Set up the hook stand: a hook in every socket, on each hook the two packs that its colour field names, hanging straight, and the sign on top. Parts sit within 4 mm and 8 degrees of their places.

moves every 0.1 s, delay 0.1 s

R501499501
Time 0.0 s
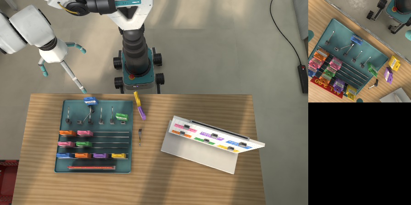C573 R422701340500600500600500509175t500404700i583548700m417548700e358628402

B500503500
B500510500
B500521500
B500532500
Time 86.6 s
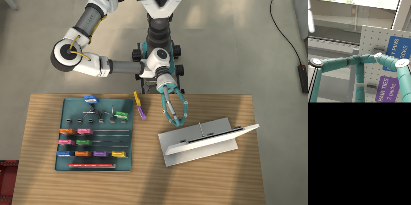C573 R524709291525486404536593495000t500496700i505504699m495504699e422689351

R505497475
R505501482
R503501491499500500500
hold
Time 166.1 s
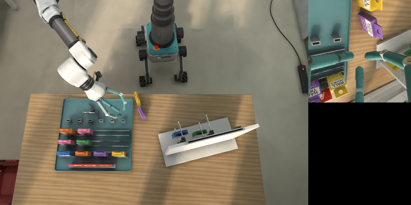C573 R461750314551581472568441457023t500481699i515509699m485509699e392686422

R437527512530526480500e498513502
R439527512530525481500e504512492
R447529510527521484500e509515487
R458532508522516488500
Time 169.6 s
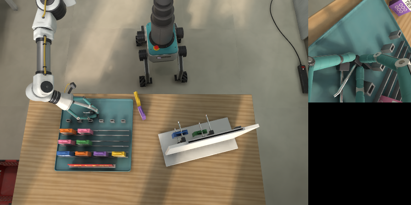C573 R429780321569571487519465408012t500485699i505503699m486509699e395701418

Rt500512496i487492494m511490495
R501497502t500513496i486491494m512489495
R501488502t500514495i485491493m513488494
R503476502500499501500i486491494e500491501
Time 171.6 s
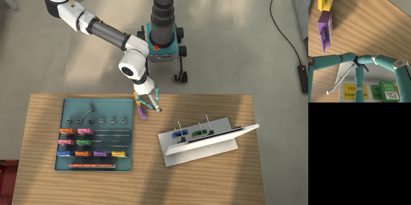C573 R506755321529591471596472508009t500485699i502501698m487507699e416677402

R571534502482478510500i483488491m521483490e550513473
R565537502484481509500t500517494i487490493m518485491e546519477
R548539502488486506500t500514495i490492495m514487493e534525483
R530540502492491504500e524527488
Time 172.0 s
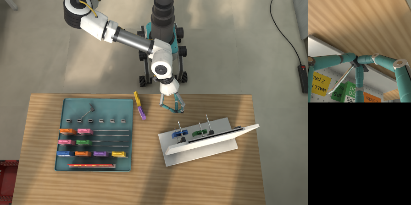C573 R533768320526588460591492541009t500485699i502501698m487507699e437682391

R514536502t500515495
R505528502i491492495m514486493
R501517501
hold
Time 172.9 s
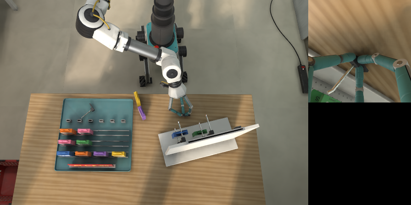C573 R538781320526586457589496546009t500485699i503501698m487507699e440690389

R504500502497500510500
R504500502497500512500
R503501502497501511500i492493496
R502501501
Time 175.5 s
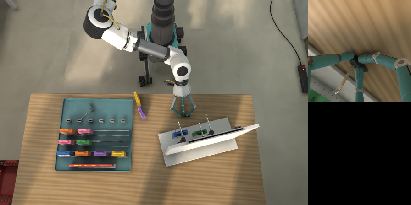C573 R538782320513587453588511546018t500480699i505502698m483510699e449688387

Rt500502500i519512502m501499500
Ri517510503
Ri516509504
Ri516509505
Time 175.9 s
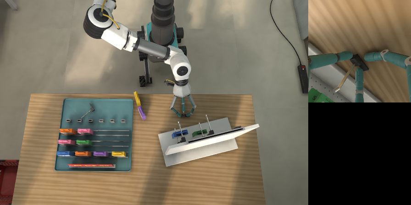C573 R538782320513587453588511546027t500479699i514509696m481510699e449688387

Ri517509506
hold
Ri518509506
R500503502i518510506
R500499500505503500500i519510506
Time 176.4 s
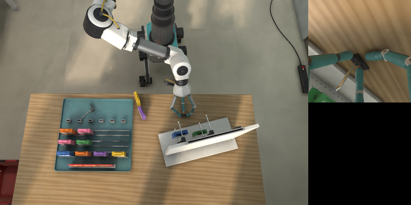C573 R538781320513587453588511546027t500479699i515509697m482510699e449687387

R500494497510508498500i519510506
R501493493518515496500i519509506
R500495491525521494500i517508505
R500498490530525493500i512506503
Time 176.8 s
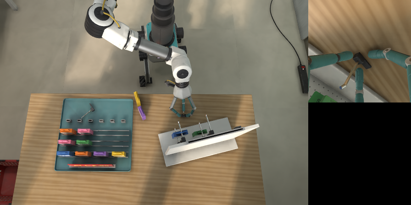C573 R538780319512591460592506540033t500479699i523513701m482510699e451686387

R500500491531526492500i507503501
R501502493527522493500i503501500
R500504495521517494500i492496498
R500503498513510497500i487494496
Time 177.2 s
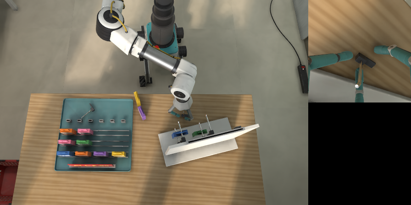C573 R537780317513599490599488511040t500479699i533518703m482510699e461690385

R500502500i488494497
hold
hold
hold
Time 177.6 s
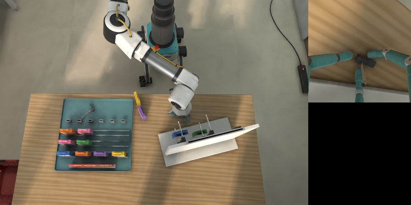C573 R537781317515599500599485501030t500479699i519511700m482510699e465693384

Rt500501500i497498499m501500500
Rt500504500i495497499m504499500
Ri495497500
Rt500504500i496498500m503498500
Rt500504500i496498500m503498500
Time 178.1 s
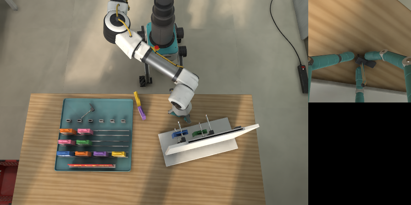C573 R537781317515599500599485501022t500483699i514508699m485509699e465693384

Rt500504500i496498500m503498500
Rt500504500i496498500m503498500
Rt500504500i501500500m499500500
Rt500502499i496498498m503498499
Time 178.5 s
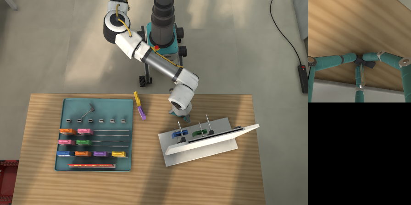C573 R537781317515599500599485501015t500487699i511506700m487508699e465693384

Rt500506497i489494495m511494496
Rt500510496i483491494m516491494
Rt500511496i483491493m517491493
hold
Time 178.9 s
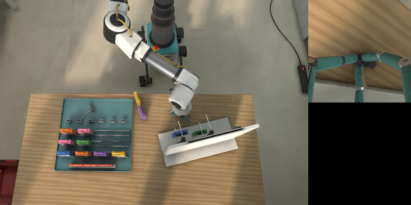C573 R537781317515599500599485501010t500490698i510504699m487506699e465693384

hold
R501487502t500507497i483494493m517494493
R502474502499499499500e499487500
R507459501491494499500e488476502
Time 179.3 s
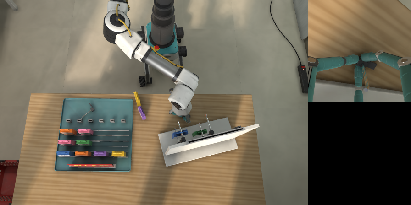C573 R537781317515599500599485501008t500492697i509503698m488505698e465692384

R512453501483488498500e477469505
R517452500473481498500
R520455500467477499500
R523458500464475501500
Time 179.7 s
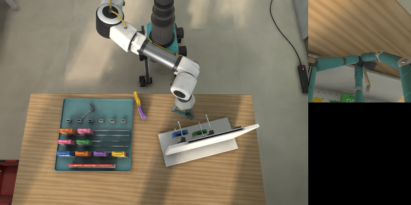C573 R541767315517597486598485514008t500492697i509503698m488505698e459683386

R525460500462475503500t500507498i482495493m518494494
R526460499462476506500
R526461499461477508500
R526461499460479510500
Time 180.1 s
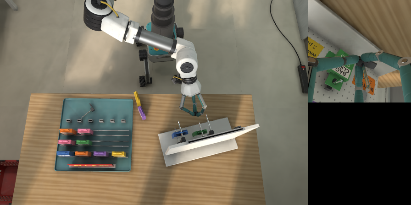C573 R548752312523584452589501545008t500493697i509504698m488505699e451675388

R526462498460481512500e504497500
R527462498459484514500
R527462497459486516500t500506498i481495493m519494493
R528463497459489518500
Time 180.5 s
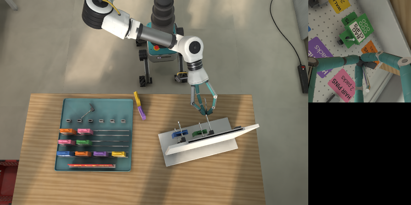C573 R558736309527555421572542554008t500493697i509504698m488506699e454674388

R526463495459491519500
R527463495459494520500
R527463494459496521500t500505499i481496493m520494493e537514495
R527463494459500521500e538522495
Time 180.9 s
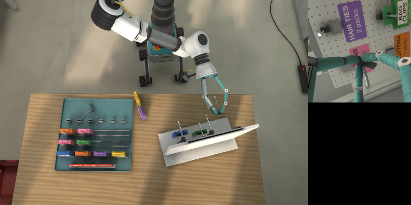C573 R566724306528525407556574536008t500493697i509504698m488506699e462674387

R527465493460502521500e536536494
R525470489464504519500t500505498m519494493e534537496
R522477484470505516500e530536498
R516487479480503510500e522532499
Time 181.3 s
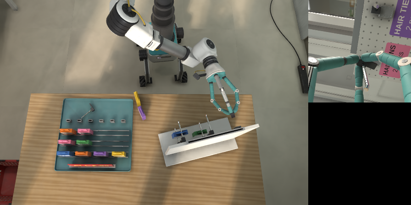C573 R574710303525487404534594497008t500493698i509504698m488506699e474683385

R512496477e514524500
R506501483t500504499e507515500
Rm520495493
R501499498500500500500
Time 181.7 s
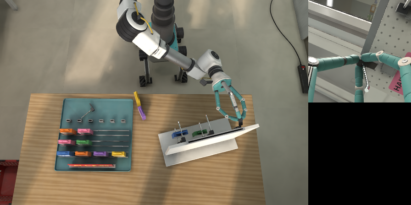C573 R579706295524473407525595480008t500493698i509504698m488506699e480691385

hold
Ri480496493
hold
R500500501
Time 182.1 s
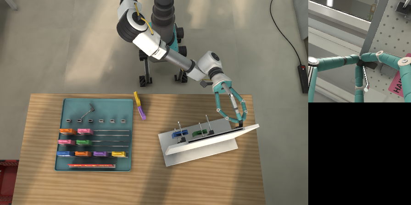C573 R579706295524473407525595480008t500493698i509504699m488506699e480691385

R500502500501499500500
R499504499502498501500t500503499i480497493
R499504499502498501500
R499504500
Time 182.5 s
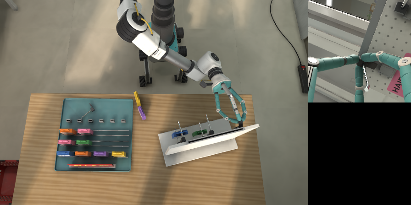C573 R579707294525474407526595481008t500493698i509505699m488506699e480692385

R500503501501499500500
R500502502
R500500503
R499500503
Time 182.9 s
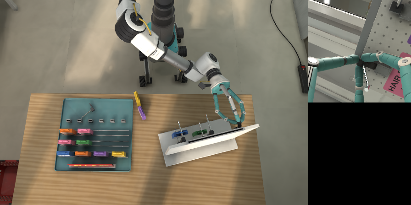C573 R578709294527476407525595483008t500493698i509505699m488506699e479692385

R500499503502501502500i480497492
R501497501505501504500
R503495500509502508500t500502499
R504493498512502511500
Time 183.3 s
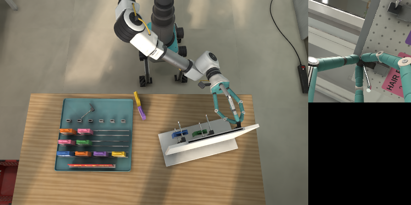C573 R578709294526478406524596485008t500493698i509505699m488506699e478691385

R505493497515503513500
R506493497516502513500
R506494496516502512500m520496492
R506495496515501511500
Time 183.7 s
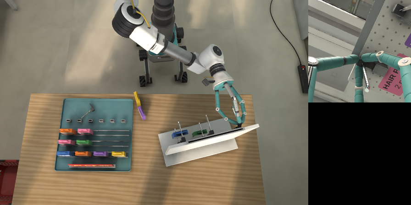C573 R579708293526497403511599500008t500492698i509505698m488506699e477683386

R505497496513501509500
R504500498510500507500e508482504
R503502500506500504500e507491502
R502504501
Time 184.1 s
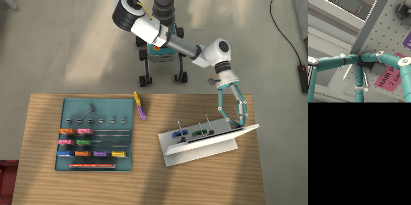C573 R580709291524515404500599515008t500492698i509505698m488506698e479675387

R501505501
R501506501
R501506501499500500500t500502500m521496493
R501505502498500500500
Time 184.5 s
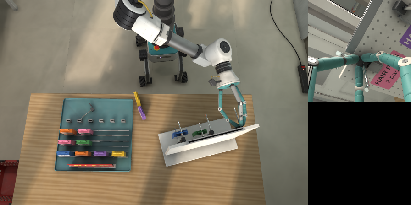C573 R581711291524518404498598518008t500492698i509505698m488506698e480675387

hold
hold
hold
Ri482495493m518495493
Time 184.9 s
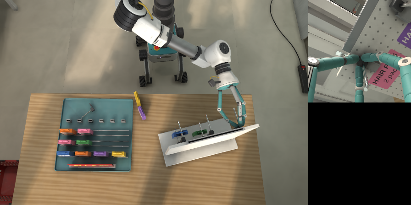C573 R581712291524516404498599516008t500492698i509505698m488507699e480676387

Rt500501499i492499497m509498497
Rt500499500i500501500m500501500
Ri501501500m499501500
Rt500498500i501501500m499501500
Rt500497500i501501500m499501500
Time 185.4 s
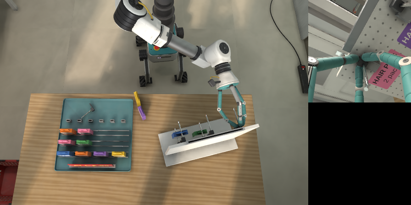C573 R581712291524516404498599516012t500491698i511505699m486507699e480676387

Ri501502500m498501500
Ri501501500
Rt500497500i501501500m499501500
Rt500496501i502501500m501500500
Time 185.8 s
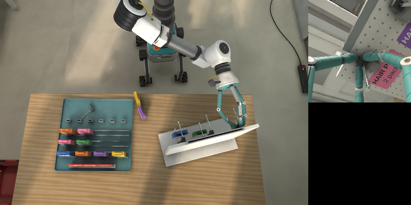C573 R581713291524516404498599516016t500488698i512507699m484508699e480676387

Rt500496501
hold
hold
R499493509t500496501i504502501m497502501
R495485518500500499500
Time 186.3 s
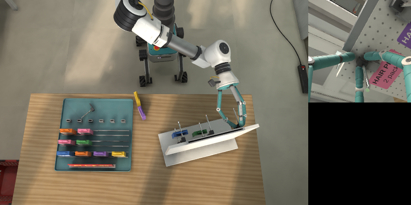C573 R581713291524516404498599516020t500484699i514508699m485508699e480676387

R483475530503500496500t500497500
R470470537506500492500i501501500
R452470537511499486500e434478505
R438473534515499480500e417485510
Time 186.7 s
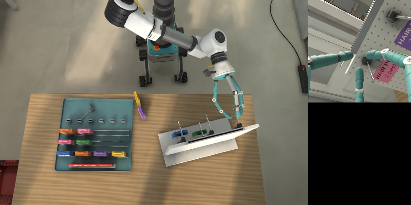C573 R572704302526520405506597522028t500480699i518510700m482510700e466669388

R428480530520499476500
R425485528523501474500
R424492525526503473500
R424496523528504472500
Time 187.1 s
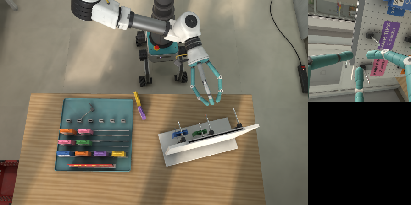C573 R550700311532532411530586541028t500480699i518510700m482510700e442667392

R424502521530505471500
R423506520532506470500
R424510519534508471500
R425513519535509472500e436510555
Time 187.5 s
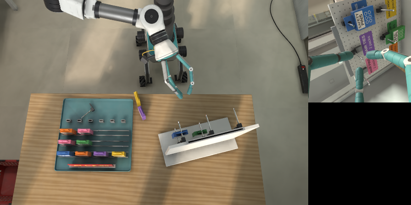C573 R525702319541548423558552563028t500480699i518510700m482510700e413672405

R426517518535511474500e446508554
R427521518536512476500e453510552
R428525518536513478500e462512547
R430528519537514479500
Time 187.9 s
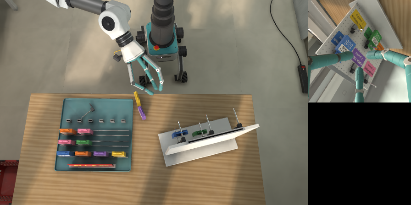C573 R499710325550562440575503566028t500480699i518510700m482510700e394676424

R433532520538515482500
R434535519539515484500
R436538519539516486500
R436540519539517488500
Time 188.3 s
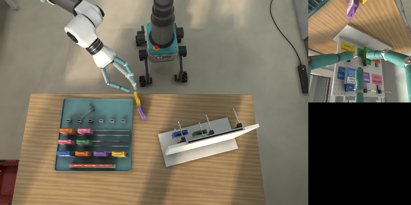C573 R476721333556572460581461544028t500480699i518510700m482510700e384681436

R437541519539518490500e495508509
R437542518539518492500
R438543518539518495500
R438544517540519497500
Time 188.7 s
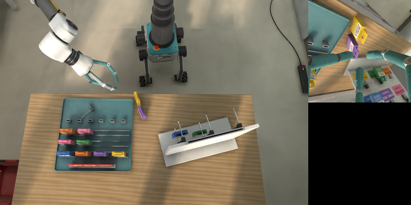C573 R454736340560578482579439503028t500480699i518510700m482510700e382685441

R438544516540519499500
R440545515540519501500e513503475
R443544515538518503500e517502470
R449540514534516504500
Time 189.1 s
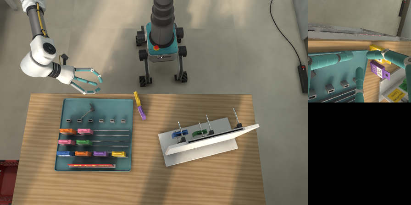C573 R433752347561579506573447458028t500480699i518510700m482510700e383687436

R459531511527513504500
R471523509520509503500
R484512506512506502500
hold
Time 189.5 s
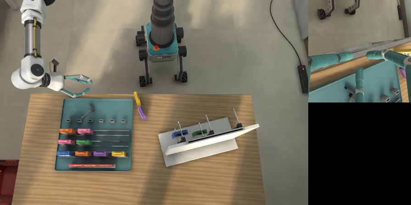C573 R419763352561576522567466434028t500480699i518510700m482510700e389688427

R499500502
hold
hold
hold
B504500500
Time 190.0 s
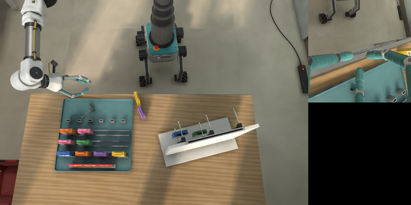C573 R418764352561576523566468432028t500480699i518510700m482510700e390689425

B516501499
B532502499
B546503498
B551503498
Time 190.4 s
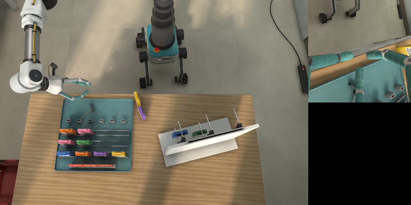C573 R419764346561576522566468432028t500480699i518510700m482510700e391689419

B548503498
B537502499
B520501500
hold
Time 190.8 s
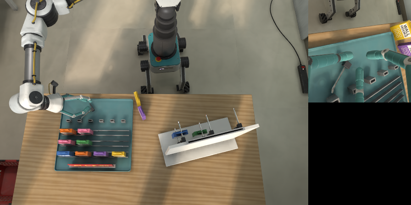C573 R421764327561576523565468431028t500480699i518510700m482510700e393689401

hold
hold
hold
hold
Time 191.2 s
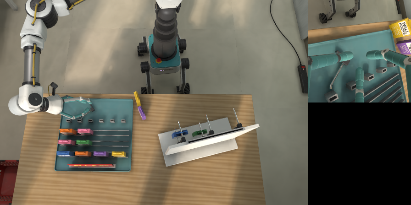C573 R421764326561576522565468431028t500480699i518510700m482510700e394689399

hold
R502506502
R503515501
R503524501
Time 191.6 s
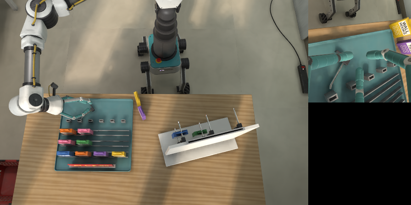C573 R421764326561576522565468431028t500480699i518510700m482510700e394689399

R502525501
R501518501
R501509502
hold
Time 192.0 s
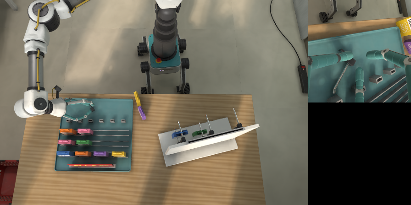C573 R422772326561576523565468431028t500480699i518510700m482510700e395692398

hold
hold
hold
R502505500
R502512499
